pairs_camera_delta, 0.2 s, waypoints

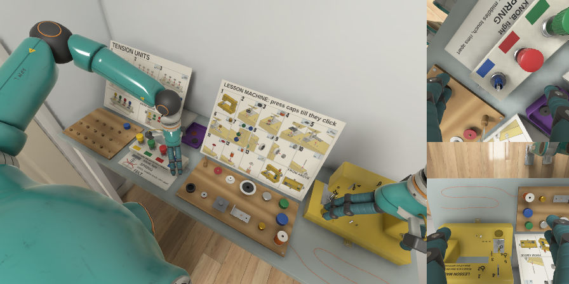R 315 174 417, -6 65 75, -90 -37 25, 126, tips 0 -75 146, 12 74 147, -12 74 147. L -138 45 736, -6 66 75, -18 -75 64, 126, tips 0 74 146, 12 -73 146, -12 -73 146. Base. Camera 656, 6 -65 -75

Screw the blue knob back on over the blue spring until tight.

R: position x=+0 y=+0 z=+0 | L: position x=-1 y=-3 z=-2 grip=-8 thumb thumb_x=+0 thumb_y=-8 thumb_z=+0 index index_x=+0 index_y=+9 index_z=+0 middle middle_x=+0 middle_y=+9 middle_z=+0
